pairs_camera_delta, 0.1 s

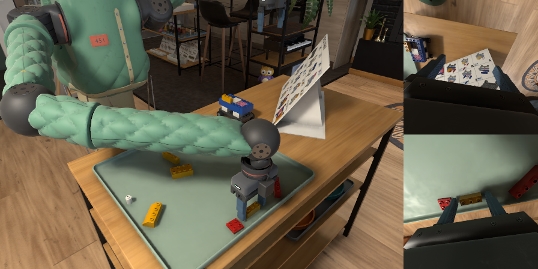R 127 184 680, 3 83 55, 78 -37 51, 64. L 291 -456 1140, 3 83 55, 82 -34 47, 110. Base. Camera 558, -3 -83 -55

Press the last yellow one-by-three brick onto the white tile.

R: position x=+0 y=+0 z=-1 grip=-40 | L: position x=+0 y=+0 z=+0 rotation rx=+0.0 ry=+0.0 rz=+0.1 | base forward=+0 left=+0 turn_left=+0.0
